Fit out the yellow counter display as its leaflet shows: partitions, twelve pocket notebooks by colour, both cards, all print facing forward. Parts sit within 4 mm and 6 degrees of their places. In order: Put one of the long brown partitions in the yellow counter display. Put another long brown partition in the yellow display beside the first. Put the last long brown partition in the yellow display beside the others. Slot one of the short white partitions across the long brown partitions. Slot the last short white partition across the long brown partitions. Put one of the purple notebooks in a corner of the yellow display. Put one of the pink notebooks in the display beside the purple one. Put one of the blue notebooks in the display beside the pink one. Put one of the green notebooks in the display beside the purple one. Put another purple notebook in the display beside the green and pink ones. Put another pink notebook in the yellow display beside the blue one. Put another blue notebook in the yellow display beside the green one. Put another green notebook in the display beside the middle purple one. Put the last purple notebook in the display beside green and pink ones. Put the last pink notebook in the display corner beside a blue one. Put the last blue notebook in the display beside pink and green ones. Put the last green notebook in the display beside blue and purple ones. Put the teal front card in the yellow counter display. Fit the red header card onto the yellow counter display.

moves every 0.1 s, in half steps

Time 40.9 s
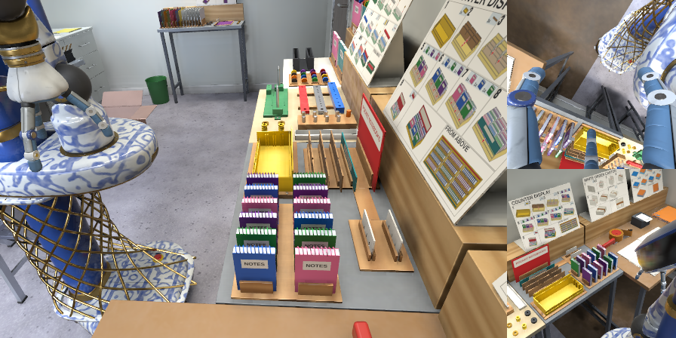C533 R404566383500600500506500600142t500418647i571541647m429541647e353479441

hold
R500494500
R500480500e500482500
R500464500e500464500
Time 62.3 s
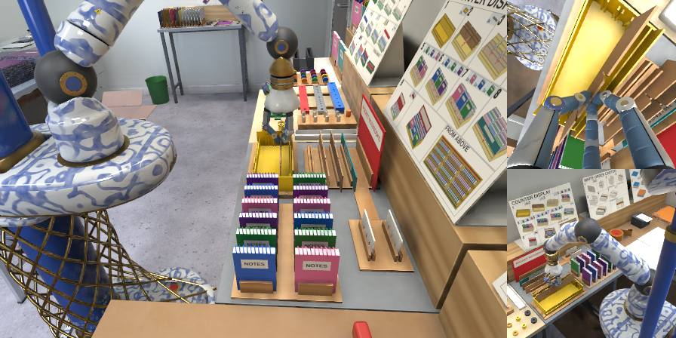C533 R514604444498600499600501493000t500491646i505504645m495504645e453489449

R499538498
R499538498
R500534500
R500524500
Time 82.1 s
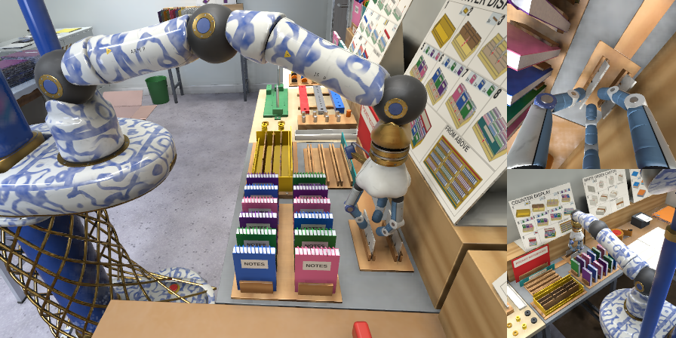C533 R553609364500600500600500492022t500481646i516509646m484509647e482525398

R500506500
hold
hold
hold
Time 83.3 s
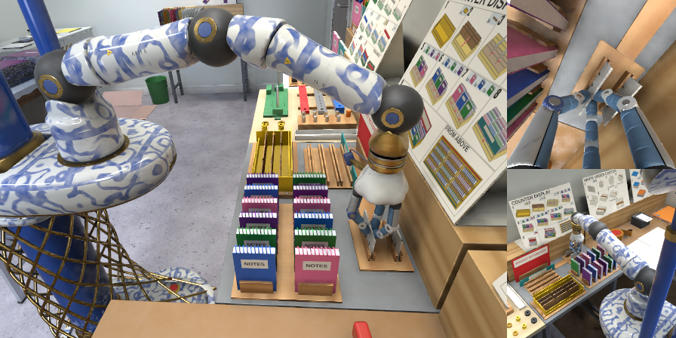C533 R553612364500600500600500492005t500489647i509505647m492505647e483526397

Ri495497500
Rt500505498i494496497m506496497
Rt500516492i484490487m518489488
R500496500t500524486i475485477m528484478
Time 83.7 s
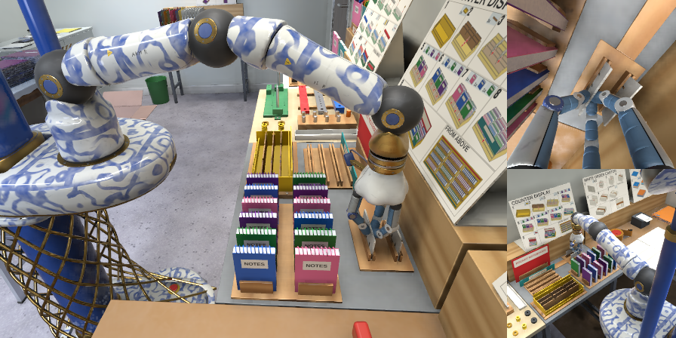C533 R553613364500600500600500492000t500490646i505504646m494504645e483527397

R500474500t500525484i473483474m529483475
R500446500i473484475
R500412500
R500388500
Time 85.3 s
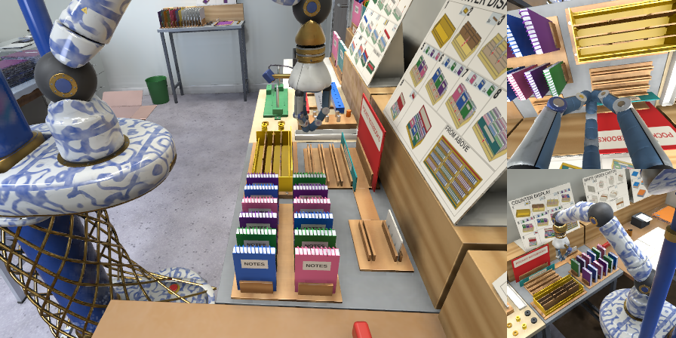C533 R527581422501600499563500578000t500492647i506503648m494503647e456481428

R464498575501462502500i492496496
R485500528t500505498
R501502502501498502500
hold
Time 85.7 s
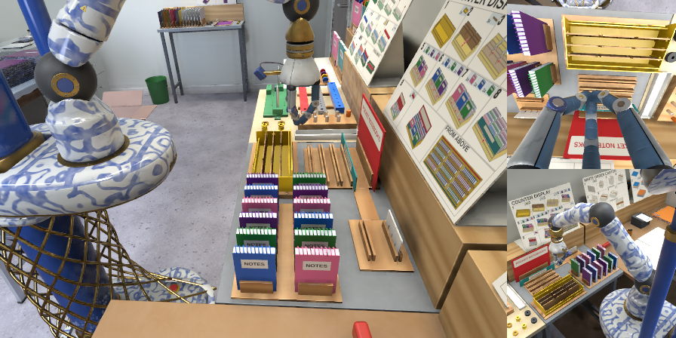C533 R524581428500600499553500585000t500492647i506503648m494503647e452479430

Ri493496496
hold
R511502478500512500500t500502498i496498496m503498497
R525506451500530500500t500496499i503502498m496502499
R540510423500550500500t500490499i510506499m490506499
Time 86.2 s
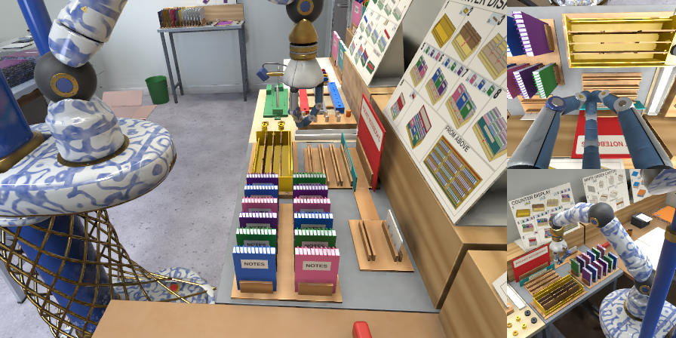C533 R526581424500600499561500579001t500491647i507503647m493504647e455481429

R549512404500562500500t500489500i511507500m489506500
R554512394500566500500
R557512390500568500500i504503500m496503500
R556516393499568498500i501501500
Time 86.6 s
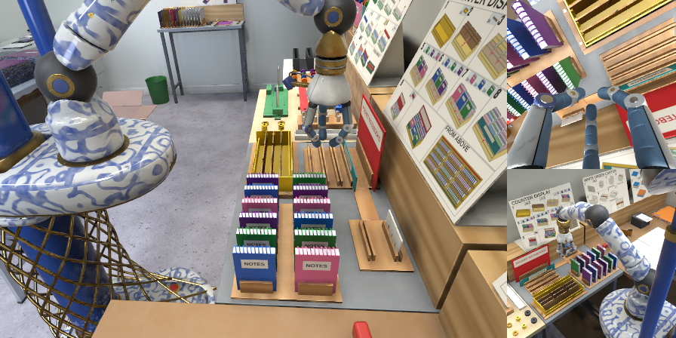C533 R537584402499600500590501543024t500480647i517510647m483509646e465490423

R551522397499566498500
R538536407501556497500
R524552421499546498500
R511554443499532498500
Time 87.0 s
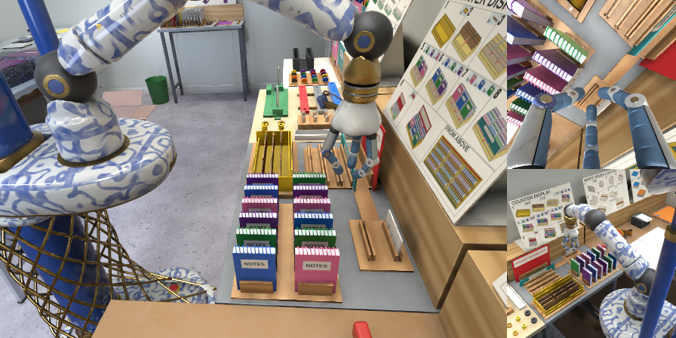C533 R545591383499600500600501502024t500480647i517510647m482510646e475502413

R504548462499520498500e516532487
R501532476499512498500
R499518487
R500508494
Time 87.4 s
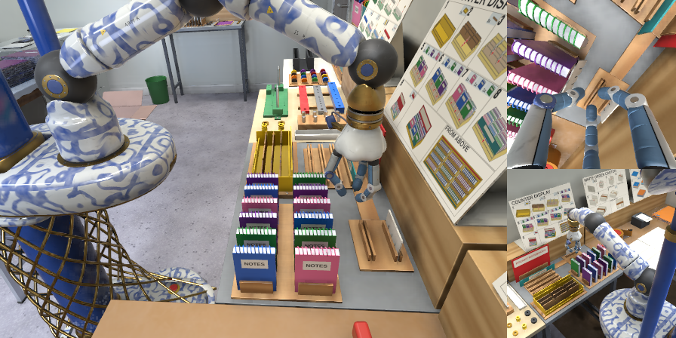C533 R546599377499600500600501492024t500480647i517510647m482510646e477507411

R499504498
hold
hold
hold
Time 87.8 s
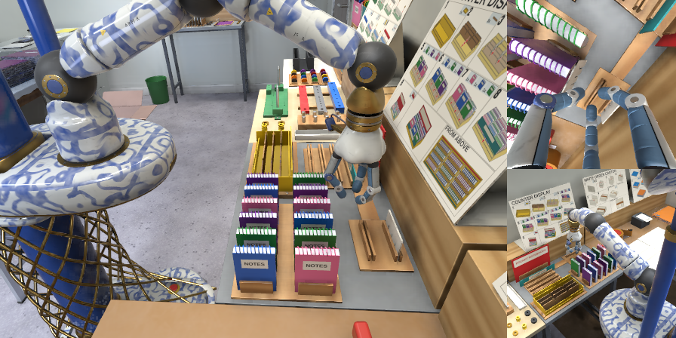C533 R546599377500600500600500492024t500480647i517510647m482510646e478508410

R483508500500500494500
R467518503499500487500
R454522504498500486500
R454522504498500486500
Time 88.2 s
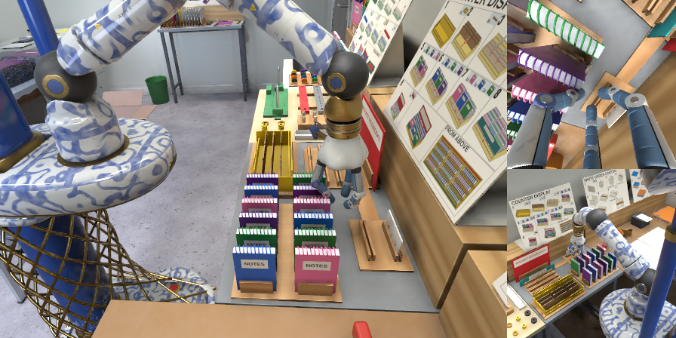C533 R539603377508600499599492492024t500480647i517510647m482510646e474501412

R465526504499500487500
R475530502499500492500
R487532501
R494528500
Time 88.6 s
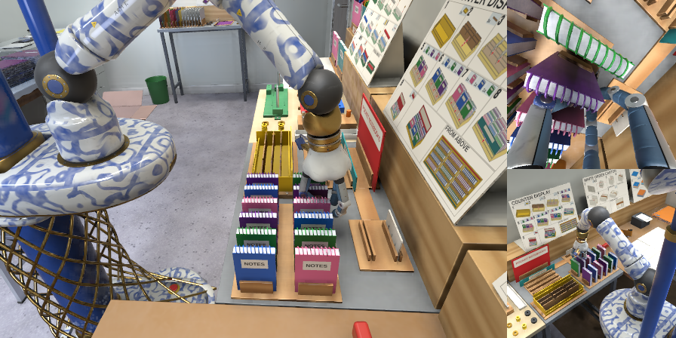C533 R535609378513599499599487492024t500480647i517510647m482510646e471497412

R497518499
hold
hold
R501500502
hold
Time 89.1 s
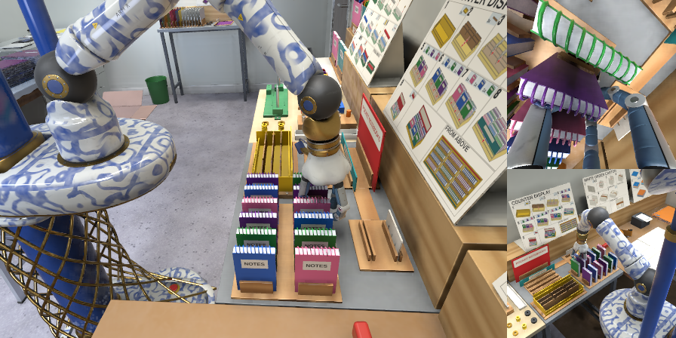C533 R535611378513599499599487492024t500480647i517510647m482510646e472498412

R500500500
Rt500503500i497499500m502499500
R502506499t500505500i496497500m504498500
R504512498t500505500i495497500
R504514498t500505500i495497500m504498500
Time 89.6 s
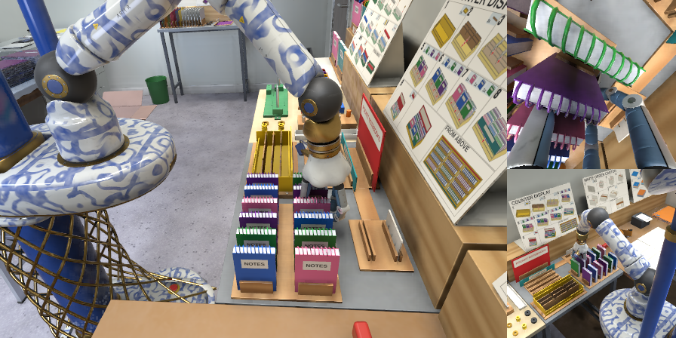C533 R535612378513599499599487492018t500483647i515508647m485509646e473499412

R502512499t500505500i495497500m504498500
R500508500t500505500i495497500m504498500
R500506500t500505500i495497500m504497500
Rt500500499i499500500m504497500
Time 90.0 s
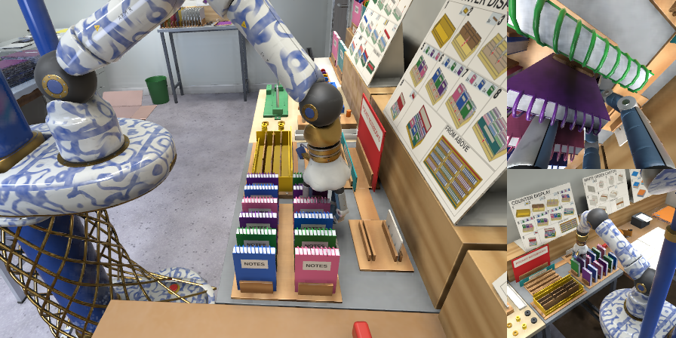C533 R535614378513599499599487492007t500489647i509506647m489507647e474500411

Rt500499499m504497500
Ri501500499m505497500
Rm505497499
Rt500505498i493495496m506496496
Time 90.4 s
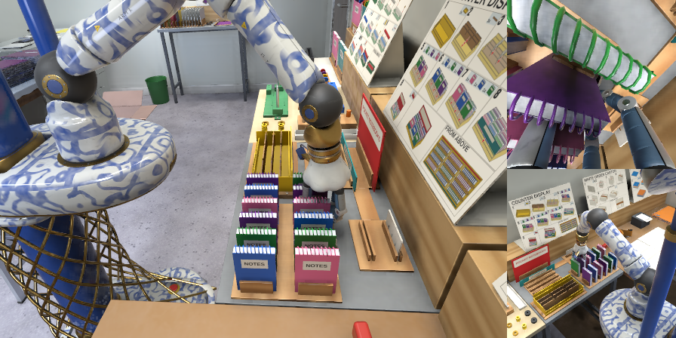C533 R535615377513599499599487492005t500487647i509506647m493505647e474500411

Rt500514492i481489488m517489487
Rt500522486i472484478m525484477
Rt500524485i472484476m527483475
hold
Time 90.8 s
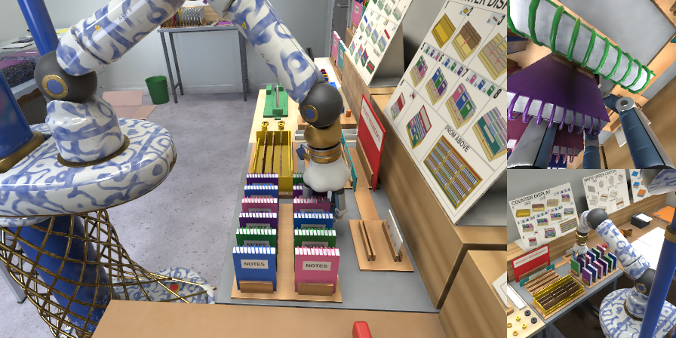C533 R535615377513599499599487492000t500490645i505504645m495504646e474500411

Rt500522486
R500496500
R504478500
R508452499
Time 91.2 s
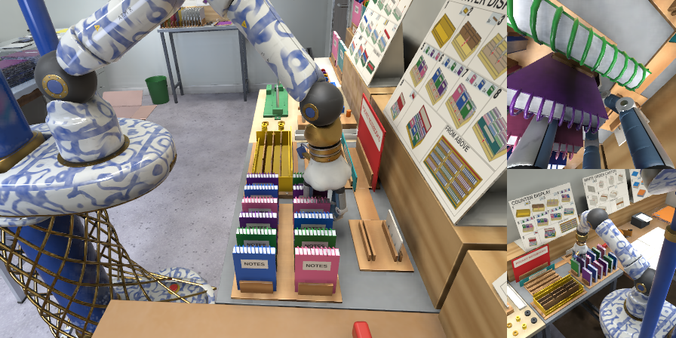C533 R536614377513599499599487492000t500491645i505504645m495504646e473500411

R510420498500500506500e485476517
R511396500501500513500e485478517
R512384502502500514500e487480510
R510388503502500514500
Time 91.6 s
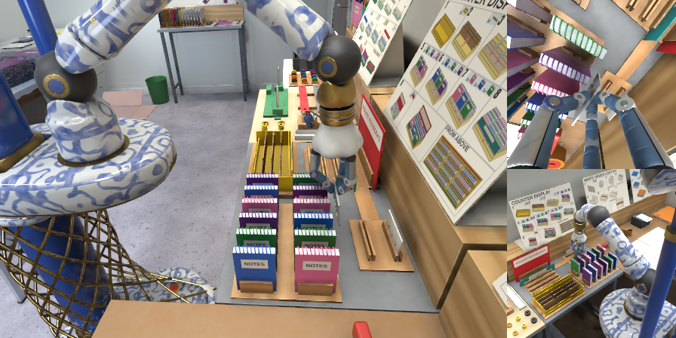C533 R538593377507600499599493492000t500491645i505504645m495503646e470495414

R500414517501490513500
R488446539500478511500
R471474572499458509500
R458488604500442506500
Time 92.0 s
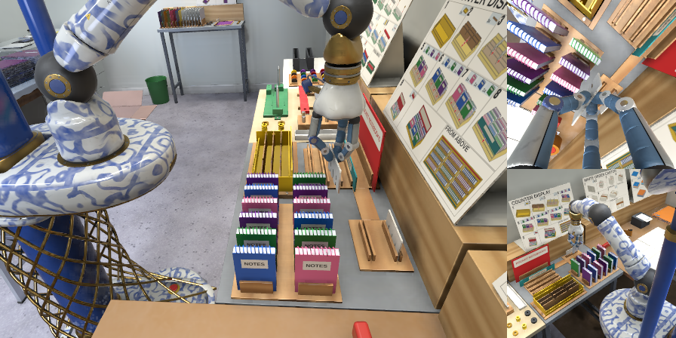C533 R535580385500600500600500508000t500491645i505504645m495503646e466489417

R449496618500434504500
R448500621498432505500
R448500621498432505500
R450500620498434505500e455472542
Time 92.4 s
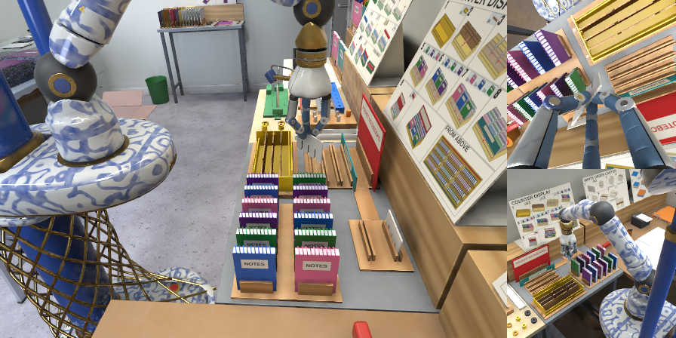C533 R525580411498600498584503554000t500491645i505504645m495503646e455480426

R447500619497434503500e455476542
R447500619497432503500e457480537
R448498621497432503500
R449500618497434503500
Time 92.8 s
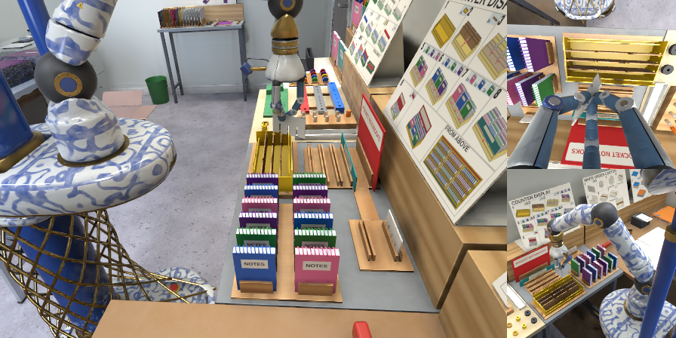C533 R515580432498600494554506584000t500491645i505504645m495503646e446476434

R449512614497436503500
R456526598497444503500
R471550566499462503500
R486568534501482502500
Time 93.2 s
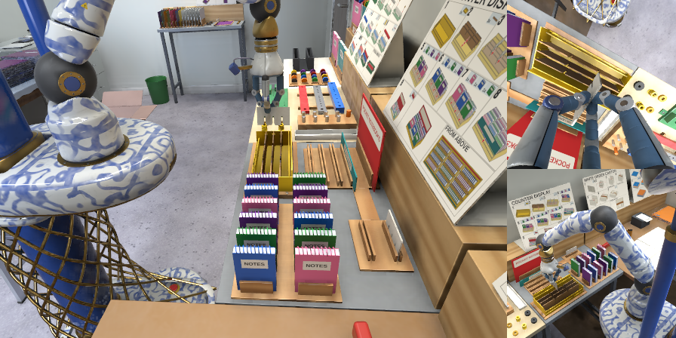C533 R505586456499600491511509599000t500491645i505504645m495503646e443476441

R496566510502494499500
R498554501
R497532499
R500518500
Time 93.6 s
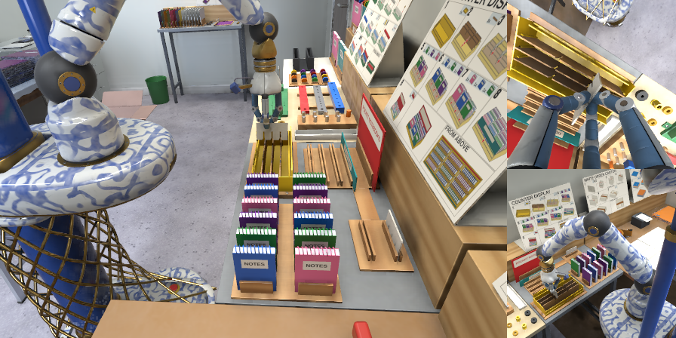C533 R505597457500600491508509599000t500490645i505504645m495503645e447481444

Rm527484476
R500502500
hold
hold
R498504494509496496500
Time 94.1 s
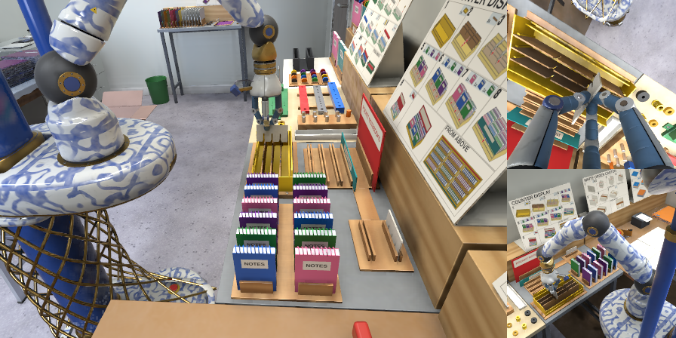C533 R505598457500600491509509599000t500491645i505504645m495503645e448481444

R494510491517494493500
R497512493513496495500
R499514498
R503516501502500499500
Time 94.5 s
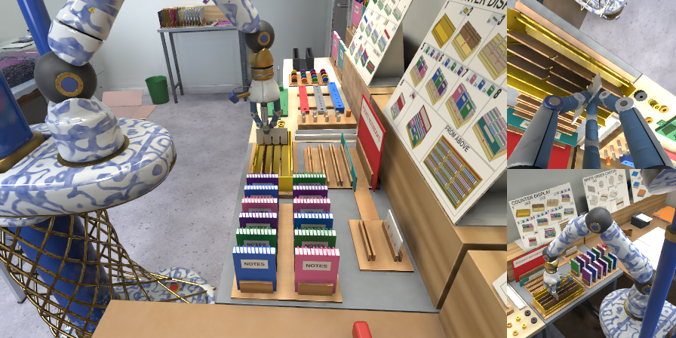C533 R504601456503600499506500600000t500491645i505504645m495503645e448480440

R502520499
R502522499e509512511
R502522499
R500520500
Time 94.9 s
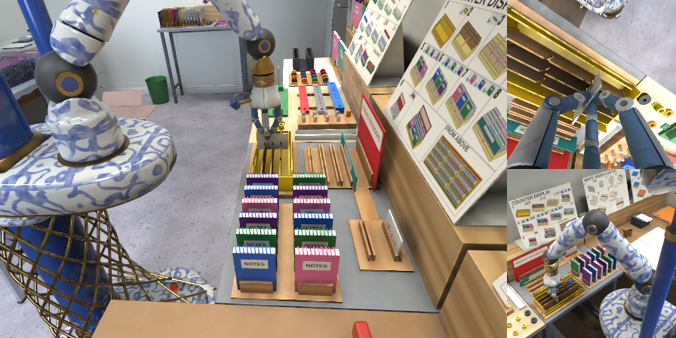C533 R505605456503600500506500600000t500491645i505504645m495503645e450482441

R499520498
R500516500
R500512500
R500510500
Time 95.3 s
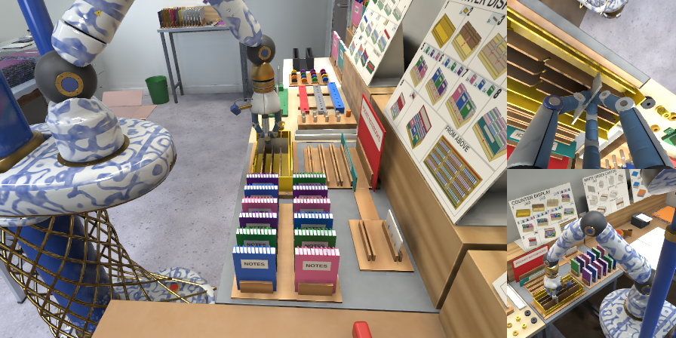C533 R505609456503600500506500600000t500491645i505504645m495503645e452484442

R500508500
hold
hold
hold
R500500500t500512494i485491490m515491490
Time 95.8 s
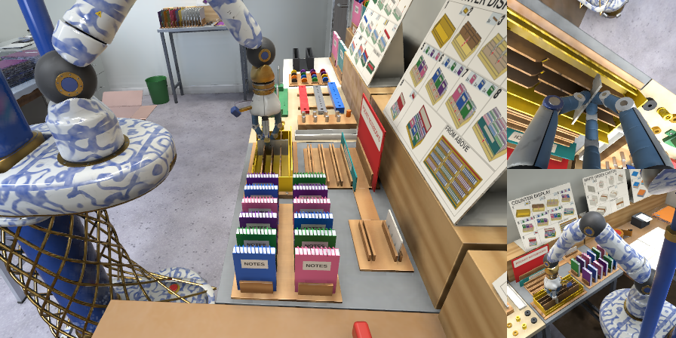C533 R505610456503600500506500600000t500491645i505504645m495503645e453484442

R500502500t500501500i499500500m501500500
Rt500499500i501500500m499500500
R500498500t500499499i501501499m499501499
R500496500t500499499i502501500m499501499
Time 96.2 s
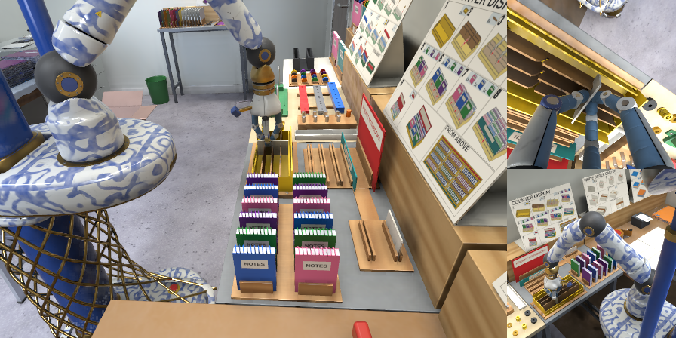C533 R505610456503600500506500600004t500487646i507505645m493505646e453485442

R500494500t500498499i502501500m499501499
R499486498t500493500i508504500m492504500
R498480494t500492501i508504501
R497482488t500496501i507503501m493503501
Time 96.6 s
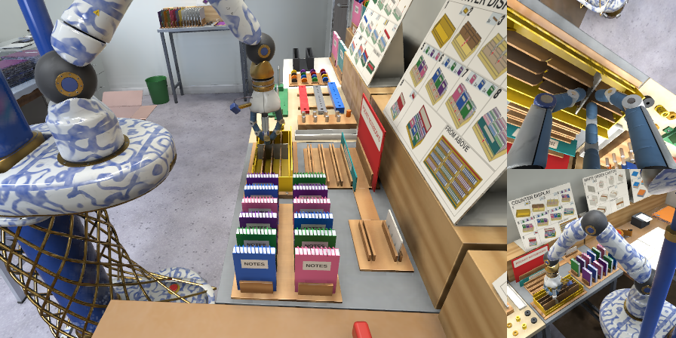C533 R504607456504600500506500600018t500480646i513508646m486508646e452483441

R500490483
R500502485m498501501
R499512492
R499518498
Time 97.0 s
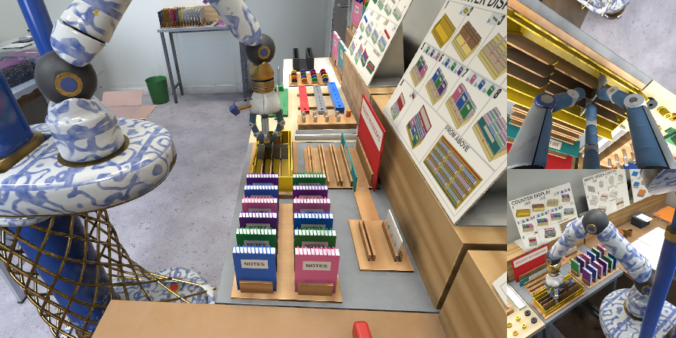C533 R504608453503600500506500600022t500481646i516509646m484509647e452482440

R500512500
R500478500
R501440497
R505418491500504500500
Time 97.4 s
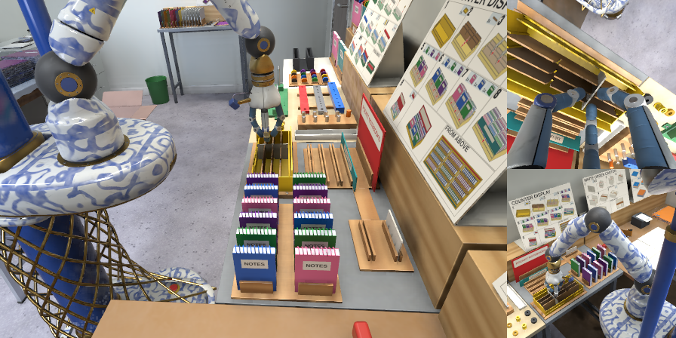C533 R504603453504600500506500600022t500481646i516509646m484509647e450480439

R514418481500510500500
R535442449504526500500
R557470416506542500500
R572488397506552500500e535514469
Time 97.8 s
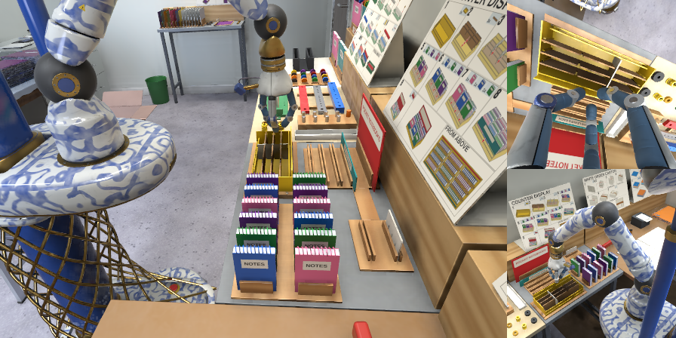C533 R513590440504600502529497596022t500481646i516509646m484509647e447476432

R576496391508556499500e544522469
R576500389507556497500
R576500385507556497500
R576500389507556495500
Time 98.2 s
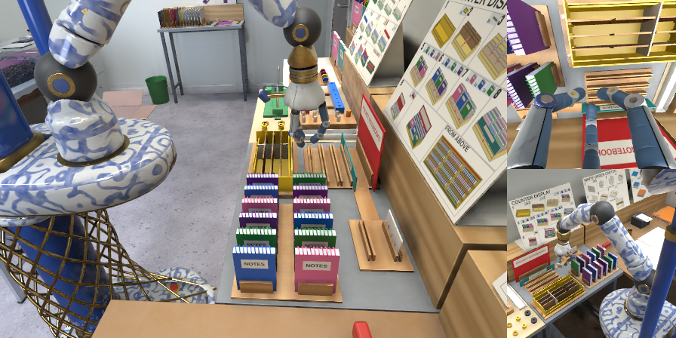C533 R529590417507600506565491576022t500481646i516509646m484509647e457481425

R575500387506556493500
R576500389506556493500
R576500389505556491500
R576502389505558491500
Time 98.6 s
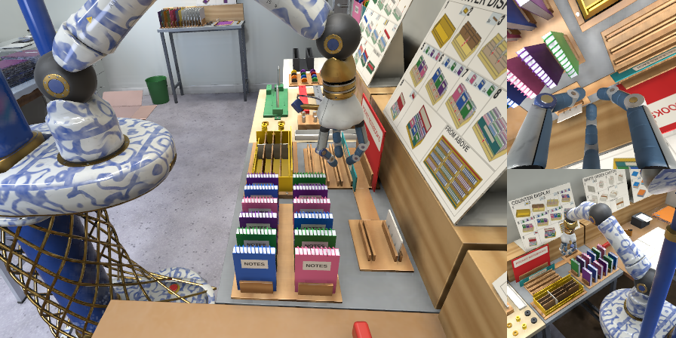C533 R545590393513599506589486543022t500481646i516509646m484509647e467490415

R576500389503556490500
R576500389503556490500
R573506393503556490500
R562530410501548491500
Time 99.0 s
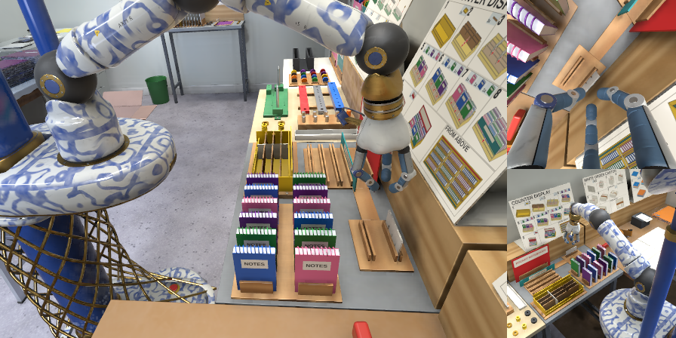C533 R560591370519598501598481504022t500481646i516509646m484509647e476505404

R549554430499536492500
R529572460500520494500
R513578484e516554496
R504562498498502496500e510532504
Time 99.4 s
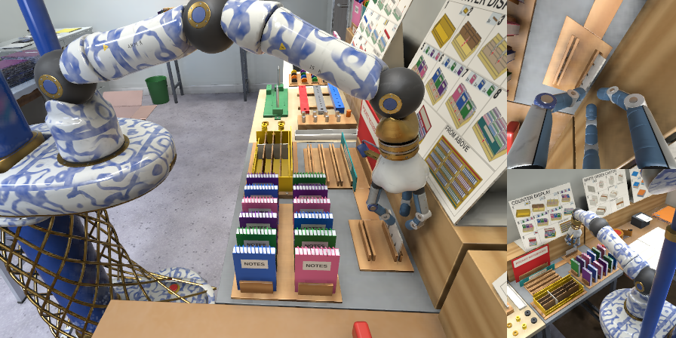C533 R565606362522598499597478492022t500481646i516509646m484509647e481521398

R502540504
R499522503
R501512502
hold
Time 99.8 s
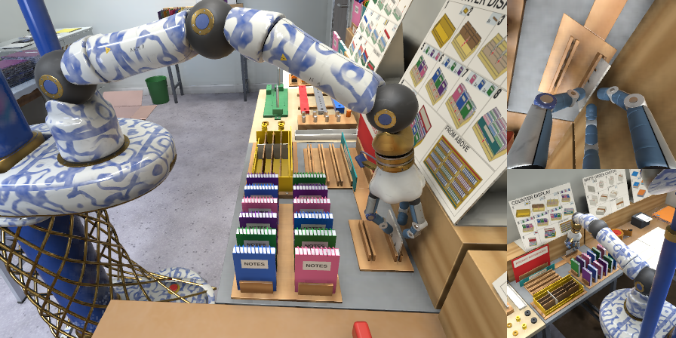C533 R565610363523597498597477492022t500481646i516509646m484509647e482523398

R500502500
hold
hold
hold
R500504500t500505500i496498500m505497500
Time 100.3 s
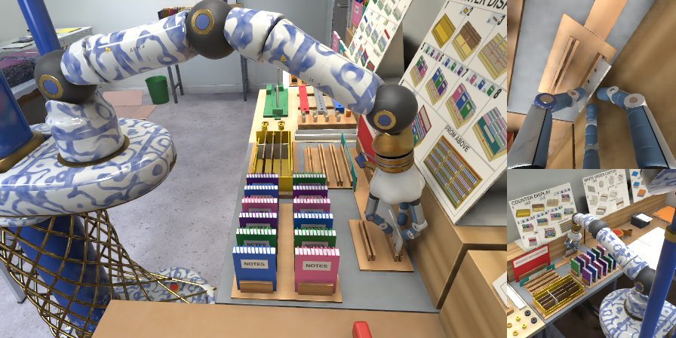C533 R565611363523597498597477492021t500481646i516509646m484509647e482523398

R500508500
R498508501t500505500i496498500m505497499
R498508501t500505500i496498500m505497499
R500506500t500504500i496498500m505497500
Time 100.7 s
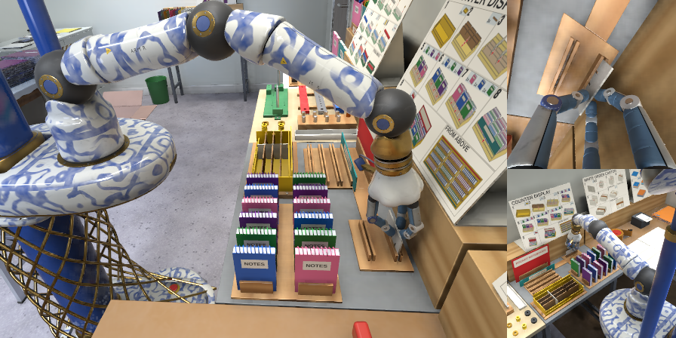C533 R565612363523597498597477492008t500488647i511507646m490506646e482524398

R500506500t500505500i496498500
Rt500499500i496497500m504497500
Ri496497500m505496499
Ri495496500
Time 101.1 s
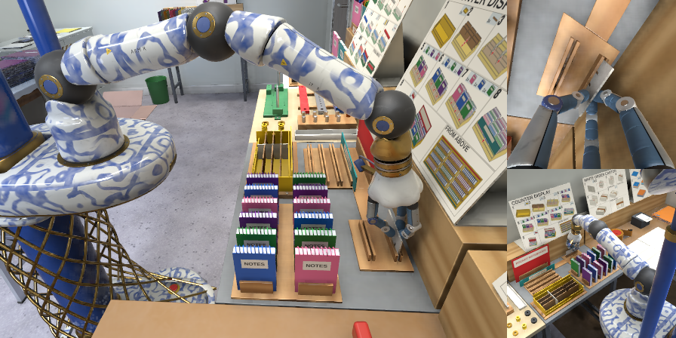C533 R565613363523597498597477492004t500487647i507505647m493504648e482524398

Rt500506498i494496496m507496496
R500500500t500516492i483490487m518490487
R500496500t500524486i474485476m527484476
R500476500t500525484i472484474m529483473
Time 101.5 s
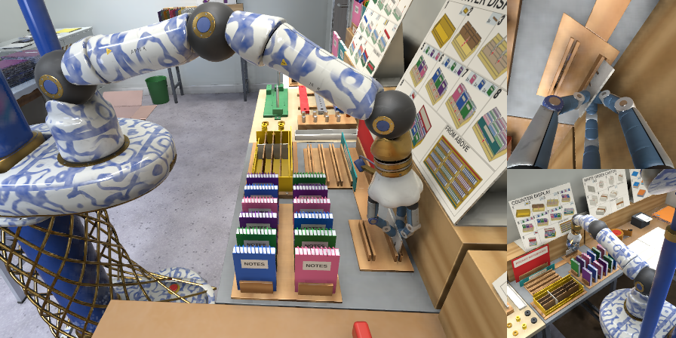C533 R565612363523597498597477492000t500490646i505503646m495503646e482524398

R500450500i472484475
R502420499
R500398500
R498390501501498502500
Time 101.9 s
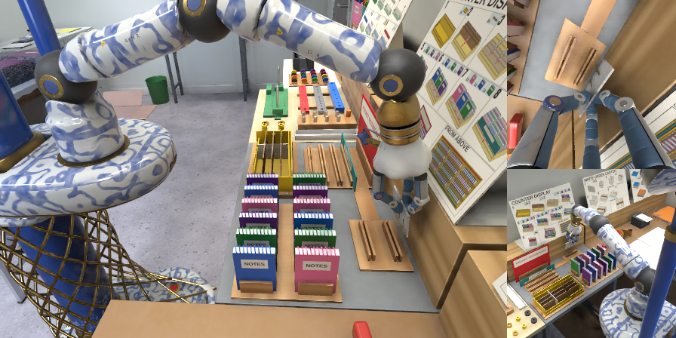C533 R565595363523597498597477492000t500490646i505503646m495503646e480516399

R494398507501496502500
R478426526501482502500
R457456554499466503500
R437480580500450504500e461420548
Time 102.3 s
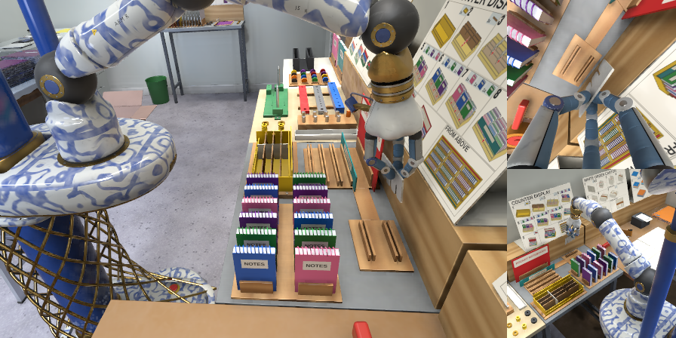C533 R559581371522598501597478509000t500490646i505503646m495503646e475504402

R426492593500440504500
R421500597499438507500
R418500601499436507500
R419500602499434507500
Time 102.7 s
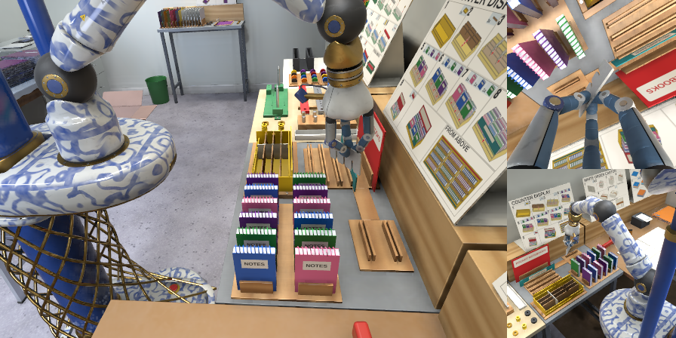C533 R545581389518598508587481546000t500490646i505503646m495503646e464488411

R419500602498436505500
R421500602498436505500
R419500602498436505500
R420500600496436506500
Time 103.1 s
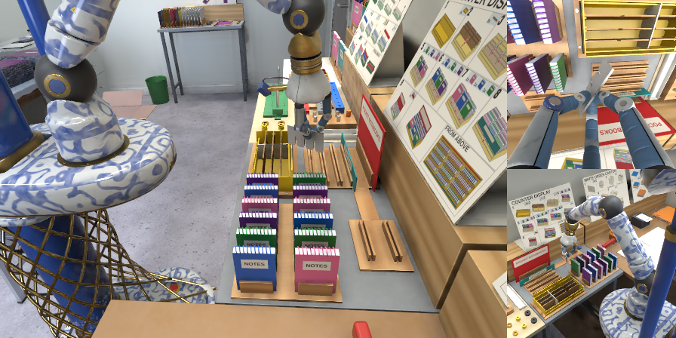C533 R526581413509599513553484583000t500490646i505503646m495503646e453477416

R422502599495436504500
R423508596497438503500e462478529
R430520587497444503500
R451544561497460503500
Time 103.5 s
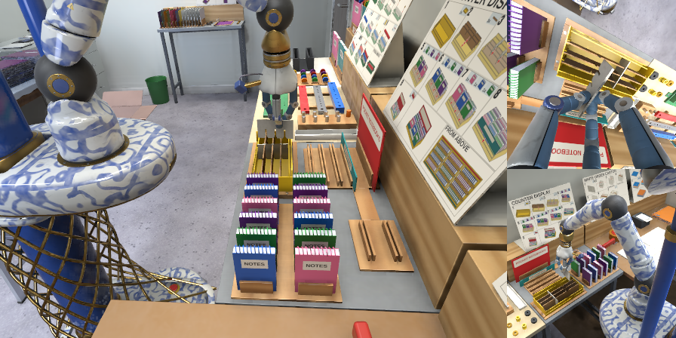C533 R511584432503599512514488598000t500490646i505503646m495503646e445472422

R473564535499478503500
R488564513501490502500
R495552504
R500532500
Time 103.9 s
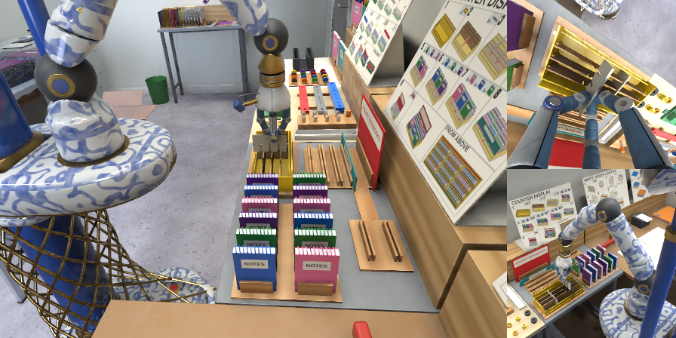C533 R508596435500599512508488599000t500490646i505503646m495503646e450476424

R502516499
R500506500
R500504500
R500502500
